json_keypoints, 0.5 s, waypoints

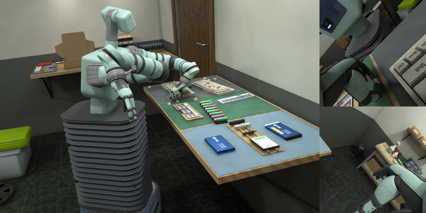R 380 -591 1052, 0 0 -100, 60 -80 0, 81, tips 13 -10 103, 18 89 104, 3 90 105. L 375 151 825, 0 0 -100, 83 56 0, 5, tips 15 -25 91, 15 -49 93, 5 -37 57. Base. Camera 745 -1460 1413, -27 90 -35, 96 25 -9
{"right": {"points": [379.2, -590.8, 1171.9, 349.5, -550.4, 1051.9, 409.5, -631.1, 1052.0], "thumb": [12.7, -10.3, 103.3], "index": [17.8, 89.0, 104.3], "middle": [3.4, 89.6, 105.3]}, "left": {"points": [375.0, 150.7, 945.0, 385.1, 157.6, 825.0, 364.4, 143.6, 825.0], "thumb": [15.0, -25.0, 90.8], "index": [15.5, -48.7, 92.5], "middle": [5.2, -36.6, 57.2]}, "base": [0.0, 0.0, 0.000]}

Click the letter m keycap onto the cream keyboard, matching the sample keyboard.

{"right": {"points": [379.3, -590.1, 1172.1, 349.8, -549.8, 1052.0, 409.8, -630.5, 1052.3], "thumb": [12.6, -10.3, 103.3]}, "left": {"points": [376.0, 153.7, 982.7, 384.2, 159.1, 862.7, 367.8, 147.7, 862.7], "thumb": [15.5, -29.6, 88.9], "index": [16.3, -43.6, 90.1], "middle": [5.2, -37.6, 54.5]}, "base": [-0.1, 0.0, 0.000]}
